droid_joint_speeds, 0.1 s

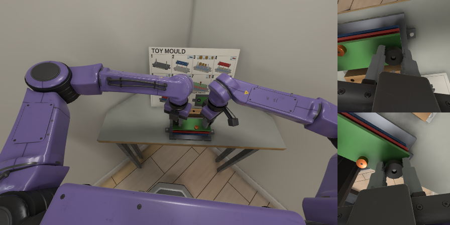R joints 91 46 86 117 56 107 172, 431 -134 914, -1 -1 -100, 70 -71 0, 30. L joints 100 22 78 105 -54 -96 -86, 422 5 914, 0 0 -100, 29 96 0, 30. Torso joints 719. Base. Camera 121 7 1423, 56 6 -83, 11 -99 0

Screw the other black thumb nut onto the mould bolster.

[-0.33, 0.02, 0.35, 0.02, -0.26, 0.23, -0.10, 0.78, -0.12, 0.00, 0.11, -0.01, -0.03, -0.14, -0.16, 0.78, 0.002, 0.000, 0.000, 0.00]
